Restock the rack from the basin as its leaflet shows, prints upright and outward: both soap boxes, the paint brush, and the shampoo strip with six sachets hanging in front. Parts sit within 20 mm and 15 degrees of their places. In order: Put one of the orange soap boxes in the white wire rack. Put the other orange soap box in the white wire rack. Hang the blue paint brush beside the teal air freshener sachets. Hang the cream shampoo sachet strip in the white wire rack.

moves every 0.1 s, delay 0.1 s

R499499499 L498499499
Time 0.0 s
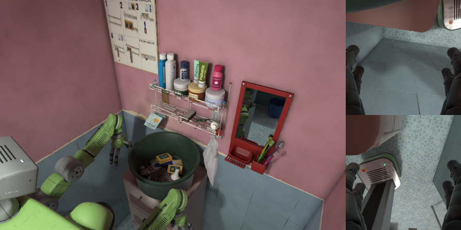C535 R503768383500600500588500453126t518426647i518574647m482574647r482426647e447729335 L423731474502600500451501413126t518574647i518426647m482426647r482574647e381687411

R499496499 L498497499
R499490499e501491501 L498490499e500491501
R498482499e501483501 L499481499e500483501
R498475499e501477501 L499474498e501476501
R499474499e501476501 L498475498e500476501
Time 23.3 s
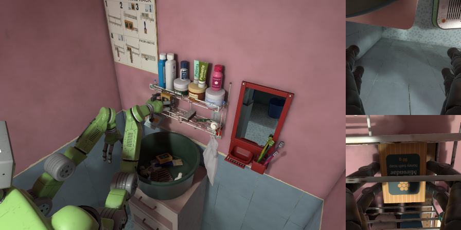C535 R491651500556517581418499557072t519456647i518544647m482544647r482457647e447689390 L419714465502600501451501413126t518574647i518426647m482426647r482574647e376676403

hold
hold
hold
hold
hold
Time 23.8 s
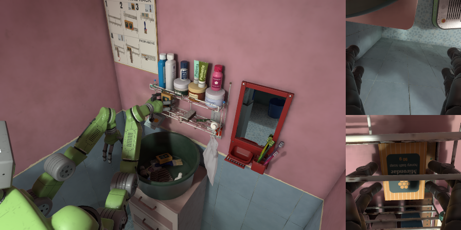C535 R491651500556517581417499557074t519455647i518545647m482544647r482455646e447689390 L419714465502600501451501413126t518574647i518426647m482426647r482574647e376676403

hold
Rm500502500
hold
hold
hold
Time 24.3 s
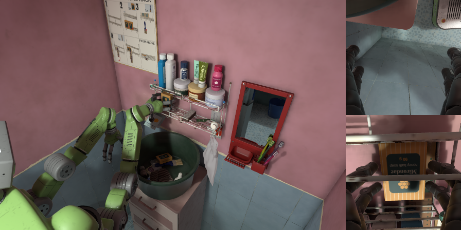C535 R491651500556517581417499556074t519455647i518545647m482544647r482455646e447689390 L419714465502600501451501413126t518574647i518426647m482426647r482574647e376676403

R499499496499495502500
R499499494499490505500
R499499491498483507500
R499498489498478508500
R501497489498476509500m500499500
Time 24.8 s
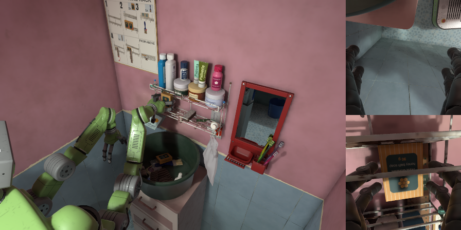C535 R490651498535523591408493537074t519455647i518545647m482546647r482455646e454690386 L419714465502600501451501413126t518574647i518426647m482426647r482574647e376676403

R502497490498476509500
R502497492497478509500
R500498494498481507500
R495497499499488504500
R491499503499494502500
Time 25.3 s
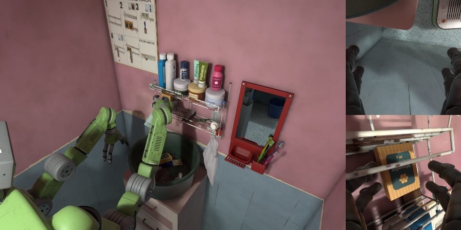C535 R490651495501528596402481506074t519455647i518545647m482545647r482455646e465686383 L419714465502600501451501413126t518574647i518426647m482426647r482574647e376676403

R488498505
R487499506
R488499506
R489499505
R492499503
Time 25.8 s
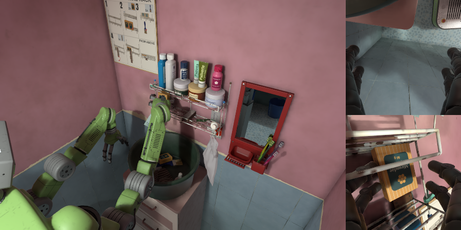C535 R484650499498529596402480504074t519455647i518545647m482545647r482455646e464684385 L419714465502600501451502413126t518574647i518426647m482426647r482574647e376676403

R495499501
R499498497
R502496490
R504493477
R504489464
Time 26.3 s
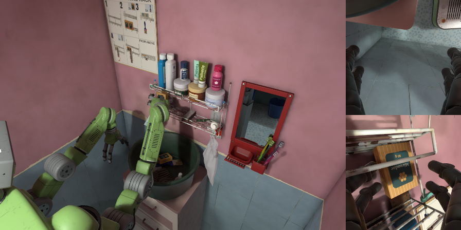C535 R483650497498528596402480504074t519455647i518545647m482545647r482455646e463684385 L419714465502600501451501413126t518574647i518426647m482426647r482574647e376676403

R502486455
R501485453
R501488460
R500491471
R499495485
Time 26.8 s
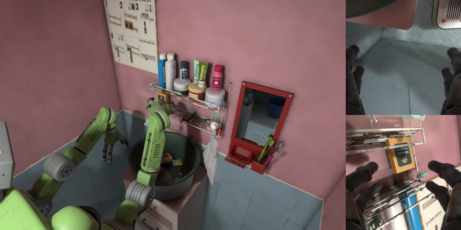C535 R485643476498528596402480504074t519455647i518545647m482545647r482455646e465689377 L419714465502600501451501413126t518574647i518426647m482426647r482574647e376676403

R499498495
R499500499
hold
hold
R498499495 B502500500
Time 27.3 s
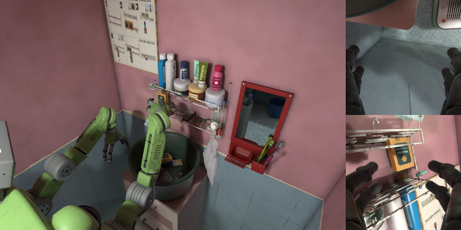C535 R485643474498529596402480504074t519455647i518545647m482545647r482455646e466689376 L419714465502600501451501413126t518574647i518426647m482426647r482574647e376676404

R497499492 B505500500
R496499491 B509500500
R495500491 B511500500
R494501491 B513500500
R494500490 B512500500
